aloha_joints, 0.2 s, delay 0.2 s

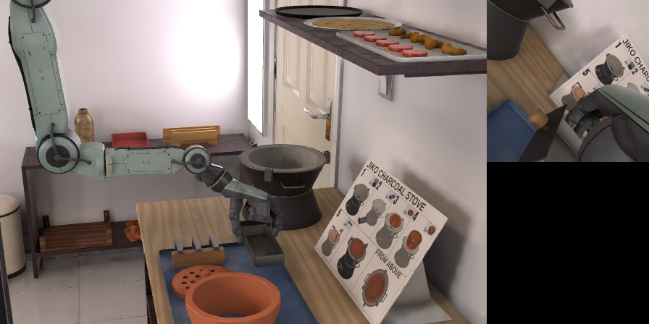R joints 8 -2 91 -13 -43 -4, 591 -104 88, 12 -28 -95, 99 -5 13, 70, tips 20 11 149, 31 100 150, 8 100 150, -13 49 71. Torso joints 832. Base. Camera 57 -1643 860, 29 90 -33, 95 -30 0
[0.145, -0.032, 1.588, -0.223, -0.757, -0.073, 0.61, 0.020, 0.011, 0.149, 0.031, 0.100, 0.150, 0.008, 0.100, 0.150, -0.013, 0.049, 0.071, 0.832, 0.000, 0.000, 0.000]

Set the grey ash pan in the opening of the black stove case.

[0.143, -0.034, 1.614, -0.211, -0.779, -0.096, 0.48, 0.022, 0.049, 0.142, 0.029, 0.082, 0.148, 0.007, 0.079, 0.145, -0.013, 0.050, 0.068, 0.832, 0.000, 0.000, 0.000]
